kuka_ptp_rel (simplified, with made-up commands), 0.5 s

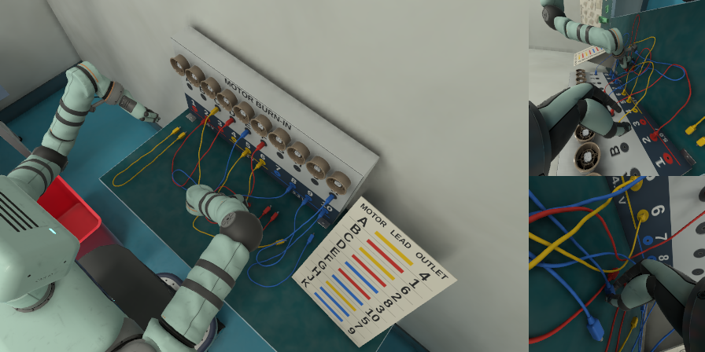R joints 101 14 -119 85 -145 89 -101, 502 -52 16, -5 -42 -91, 99 -11 0, 1, tips 13 30 104, 13 50 105, 5 37 57. L joints 32 42 15 112 116 -116 -33, 501 299 242, 57 1 -82, -1 100 0, 12, tips 13 -22 105, 13 -57 105, 5 -37 62. Torso joints 226. Base. Camera 228 -337 1075, 37 27 -89, 65 -76 4

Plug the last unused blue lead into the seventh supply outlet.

R: PTP_REL {A1 9.60, A2 5.70, A3 2.64, A4 8.71, A5 5.19, A6 2.57, A7 -2.99}
R: GRIP(0.0)
R: SET_thumb({thumb_x 1.1, thumb_y 7.3, thumb_z -4.3})
R: SET_index({index_x 2.0, index_y -8.5, index_z -4.3})
R: SET_middle({middle_x 0.1, middle_y 1.1, middle_z -2.9})
L: PTP_REL {A1 -0.04, A2 -0.01, A3 0.02, A4 0.05, A5 0.00, A6 0.01, A7 0.00}
L: GRIP(12.4)
